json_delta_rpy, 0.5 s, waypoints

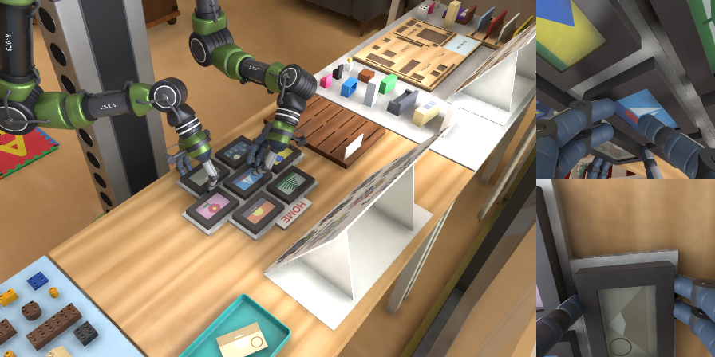R 315 -81 27, 0 0 -100, -100 4 0, 69, tips 0 -42 144, 12 45 147, -12 44 147. L 409 33 47, -34 -36 -87, 74 -68 0, 19, tips 0 19 145, 12 -17 147, -12 -17 146. Base. Camera 924 -625 839, -41 57 -71, 79 61 4

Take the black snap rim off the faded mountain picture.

{"right": {"position": {"x": -1.5, "y": -0.2, "z": 16.2}, "rotation": {"roll": -0.1, "pitch": 0.4, "yaw": 0.0}, "grip": 0.43, "thumb": {"thumb_x": 0.0, "thumb_y": 41.6, "thumb_z": -13.4}, "index": {"index_x": 0.0, "index_y": -35.4, "index_z": -7.6}, "middle": {"middle_x": 0.0, "middle_y": -35.8, "middle_z": -7.9}}, "left": {"position": {"x": -1.0, "y": -0.6, "z": -4.3}, "rotation": {"roll": -0.3, "pitch": 0.0, "yaw": 0.0}, "grip": 0.16, "thumb": {"thumb_x": 0.0, "thumb_y": 0.3, "thumb_z": 0.0}, "index": {"index_x": 0.0, "index_y": -2.4, "index_z": 2.0}, "middle": {"middle_x": 0.0, "middle_y": 0.5, "middle_z": -0.2}}, "base": {"forward": -0.1, "left": 0.0, "turn_left": 0.0}}
